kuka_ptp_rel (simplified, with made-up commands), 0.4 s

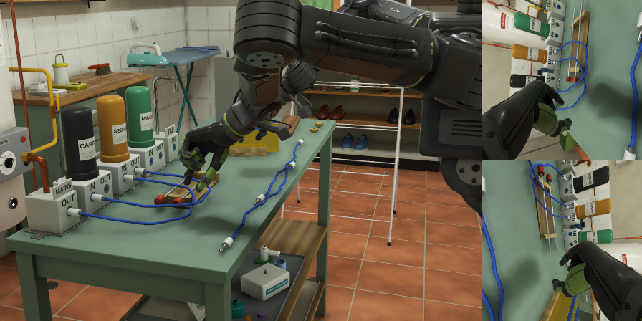R joints 112 44 -133 117 34 -53 53, 527 -224 105, 32 -45 -83, 81 59 -1, 20, tips 15 23 124, 15 71 125, 7 44 74, -10 41 66, -22 39 59. L joints 107 32 -127 114 37 -60 58, 529 147 104, 32 44 -84, -80 60 1, 19, tips 15 -23 124, 15 -71 125, 6 -44 74, -10 -40 66, -21 -39 59. Torso joints 436. Base. Camera 104 1117 474, 30 -91 -29, -95 -31 -1

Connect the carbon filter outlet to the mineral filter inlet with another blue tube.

R: PTP_REL {A1 -7.56, A2 5.86, A3 8.14, A4 6.33, A5 -1.21, A6 -18.93, A7 6.08}
L: PTP_REL {A1 -2.35, A2 -0.72, A3 1.98, A4 5.65, A5 2.17, A6 -17.39, A7 12.08}
L: GRIP(19.0)
SET_torso({t1 -1.0})
